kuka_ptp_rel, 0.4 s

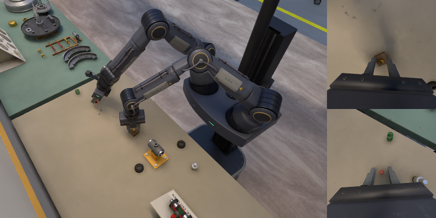R joints -10 49 -38 91 -31 16 61, 586 -406 36, 37 -38 -85, -72 -70 0, 36. L joints 122 -81 129 63 39 65 81, 513 -124 30, 0 0 -100, -91 42 0, 34. Torso joints 527. Base. Camera 751 431 946, -37 -50 -79, -82 57 2

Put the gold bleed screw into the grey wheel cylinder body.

L: PTP_REL {A1 0.17, A2 0.03, A3 0.04, A4 -0.13, A5 -0.01, A6 0.32, A7 -0.06}
L: GRIP(7.1)
